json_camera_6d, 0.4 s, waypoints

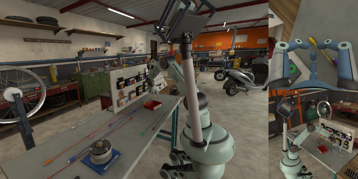R 253 42 1495, 36 61 70, -41 78 -47, 22, tips 0 -19 132, 17 10 132, -16 10 132. Base. Camera 1333, -5 -96 -28
{"arm": {"position": [0.253, 0.042, 1.495], "rotation": [0.836, 0.119, -0.536, -0.412, 0.781, -0.469], "gripper": 0.022, "thumb": [0.000, -0.019, 0.132], "index": [0.017, 0.010, 0.132], "middle": [-0.016, 0.010, 0.132]}, "base": [0.000, 0.000, 0.000]}

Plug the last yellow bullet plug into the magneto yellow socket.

{"arm": {"position": [0.242, 0.051, 1.510], "rotation": [0.837, 0.121, -0.534, -0.411, 0.784, -0.466], "gripper": 0.023, "thumb": [0.000, -0.019, 0.132], "index": [0.017, 0.010, 0.133], "middle": [-0.016, 0.010, 0.132]}, "base": [0.000, 0.000, 0.000]}
